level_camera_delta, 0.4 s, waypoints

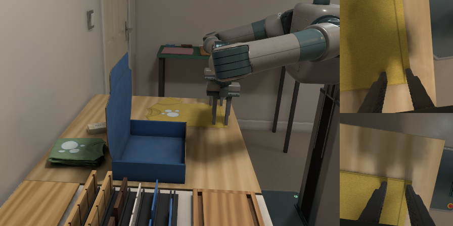R 235 537 1478, 0 100 0, 100 0 -5, 39. L 223 537 1252, 0 100 0, 100 0 -5, 39. Base. Camera 557, 1 37 93, 100 -3 0

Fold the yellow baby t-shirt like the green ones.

R500506500500500500500 L500505500500500500500 B500500500
